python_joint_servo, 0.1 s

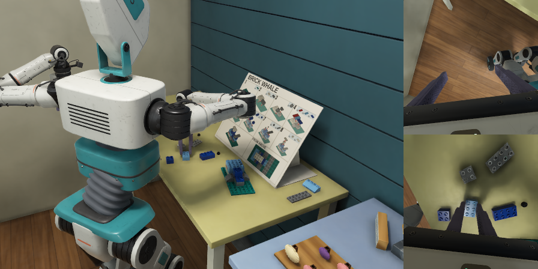R joints 85 22 -99 102 -97 81 49, 411 -51 811, 0 0 -100, 53 -85 0, 29. L joints 114 112 -88 134 -79 113 -155, 220 440 973, 0 0 -100, 0 -100 0, 128. Torso joints 323. Base. Camera -715 -742 1569, 78 42 -45, 48 -88 1
right.servo_j([1.487, 0.387, -1.719, 1.781, -1.688, 1.413, 0.851])
right.gripper.move(0.029)
left.servo_j([1.987, 1.947, -1.537, 2.341, -1.376, 1.977, -2.709])
left.gripper.move(0.128)
torso.move(0.323)
base.move(0.000, 0.000, 0.000)

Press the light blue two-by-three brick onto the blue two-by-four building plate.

right.servo_j([1.484, 0.388, -1.719, 1.778, -1.687, 1.411, 0.845])
right.gripper.move(0.000)
